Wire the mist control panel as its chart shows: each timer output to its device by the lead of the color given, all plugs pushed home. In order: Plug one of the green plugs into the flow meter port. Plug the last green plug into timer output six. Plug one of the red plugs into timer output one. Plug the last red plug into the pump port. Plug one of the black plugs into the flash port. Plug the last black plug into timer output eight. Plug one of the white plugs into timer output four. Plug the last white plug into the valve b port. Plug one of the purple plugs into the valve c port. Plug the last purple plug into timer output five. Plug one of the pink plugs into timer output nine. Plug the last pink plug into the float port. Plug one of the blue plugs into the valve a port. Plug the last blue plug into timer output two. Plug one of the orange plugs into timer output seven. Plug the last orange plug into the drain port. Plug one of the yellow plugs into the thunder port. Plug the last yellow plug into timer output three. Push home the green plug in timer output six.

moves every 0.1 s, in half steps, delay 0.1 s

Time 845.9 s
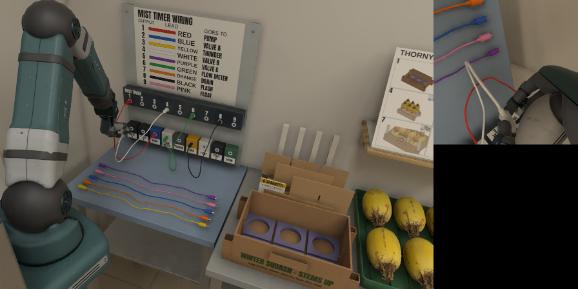C530 R429649511559565548419552528000t516536606i518557608m507545562e423534417

R503554580496492495500
R517558577499496496500
R523558575499498496500
R524554572499500496500
R523546568499500498500
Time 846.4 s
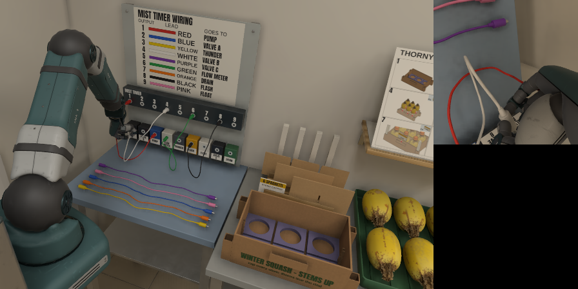C530 R432665535559565548421557521000t516536606i518557608m507545562e424556439

R519532557499500498500
R516516543
R510504526
R504500511t503516491i503484490
Rt503514492i503486491
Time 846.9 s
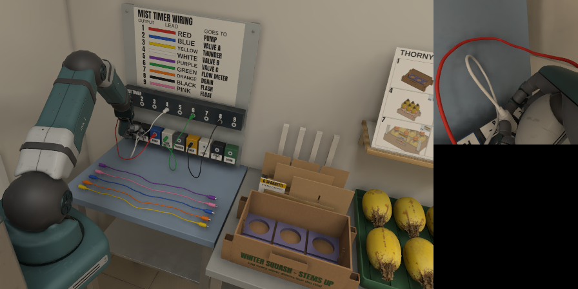C530 R435670545560564548421558521000t516536605i518557608m507545562e425566445

R502500499t503510495i502489494m500501499
Rt502507497i501492496
hold
Rt502508496m500500501
hold
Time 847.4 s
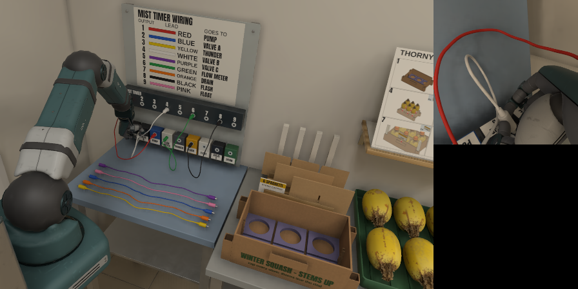C530 R435670545560564548421558521001t517535606i519557608m507546562e425566445

hold
hold
hold
hold
hold
